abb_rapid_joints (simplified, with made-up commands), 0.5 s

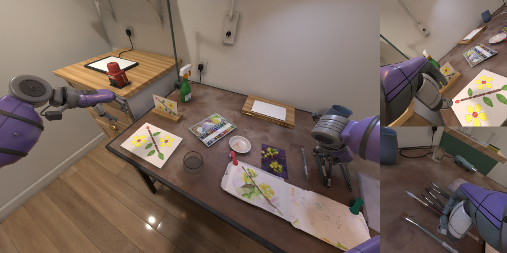R joints 124 97 -126 105 47 -83 148, 293 -605 53, 15 -11 -98, -54 -84 1, 0, tips 18 37 106, 19 54 107, 6 45 63, -10 43 56. L joints 83 37 -39 80 89 -66 -39, 619 132 190, 13 -25 -96, -45 85 -28, 32, tips 15 -23 124, 21 -70 126, 4 -70 125, -13 -71 122. Torso joints 393. Base. Camera 176 -22 523, 66 -19 -72, -28 -96 0
T_ROB_R: MoveAbsJ [124.3,97.3,-126.0,105.4,46.7,-83.5,147.9], v10, fine, tool0;
T_ROB_R: g_MoveTo 0.0;
T_ROB_R: Set_thumb [17.9,37.3,106.0];
T_ROB_R: Set_index [18.9,54.1,107.5];
T_ROB_R: Set_middle [6.4,44.5,63.0];
T_ROB_R: Set_ring [-10.0,42.7,55.8];
T_ROB_L: MoveAbsJ [83.1,37.3,-38.7,80.2,88.5,-65.9,-39.5], v10, fine, tool0;
T_ROB_L: g_MoveTo 31.8;
T_ROB_L: Set_thumb [14.9,-23.4,124.4];
T_ROB_L: Set_index [21.3,-70.3,125.7];
T_ROB_L: Set_middle [4.0,-70.1,125.2];
T_ROB_L: Set_ring [-12.6,-70.8,121.6];
Set_torso [392.7];
Set_base [0.0,0.0,0.0];

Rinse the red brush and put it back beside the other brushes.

T_ROB_R: MoveAbsJ [119.8,90.2,-130.5,98.4,50.7,-78.0,157.2], v80, fine, tool0;
T_ROB_R: Set_thumb [18.1,48.3,100.2];
T_ROB_R: Set_index [21.9,40.7,97.2];
T_ROB_R: Set_middle [6.4,44.6,63.0];
T_ROB_R: Set_ring [-10.0,42.8,55.7];
T_ROB_L: Set_thumb [15.0,-23.7,124.4];
T_ROB_L: Set_middle [4.0,-70.2,125.2];
T_ROB_L: Set_ring [-12.7,-70.7,121.5];
Set_base [0.0,0.3,0.0];
